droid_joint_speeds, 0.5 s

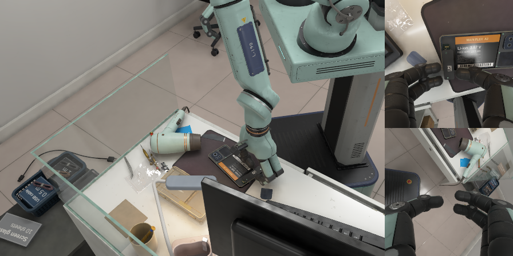R joints -72 31 -30 140 17 2 21, 378 79 225, 30 29 -91, 94 3 33, 20, tips 0 -22 158, 15 20 160, -15 20 160. L joints 0 48 -55 131 80 26 -8, 336 477 14, 0 0 -100, 51 -86 0, 26, tips 0 24 159, 15 -24 160, -15 -23 160. Torso joints 536. Camera 476 1134 886, 3 -71 -71, -99 7 -11

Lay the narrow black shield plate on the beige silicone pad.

[0.00, 0.00, 0.00, 0.00, 0.00, 0.00, 0.00, 0.87, 0.000, 0.000, 0.000, 0.000, 0.000, 0.000, 0.000, 0.000, 0.000, 0.00, 0.00, 0.01, 0.00, 0.02, 0.00, -0.01, 0.88, 0.000, -0.008, 0.001, 0.000, 0.010, -0.001, 0.000, 0.011, 0.000, 0.000]
